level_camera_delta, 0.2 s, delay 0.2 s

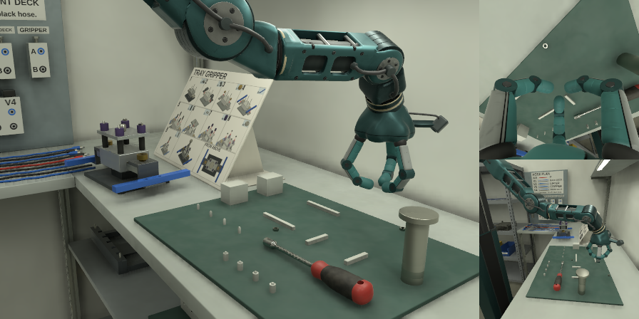R 248 264 789, -1 100 0, -58 -1 -82, 20, tips 0 -18 136, 16 9 136, -16 9 137. Base. Camera 361, 0 26 97, 100 0 0

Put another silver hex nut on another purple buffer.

R500523499500500499499t500500500i500500500m500500500 B500500500
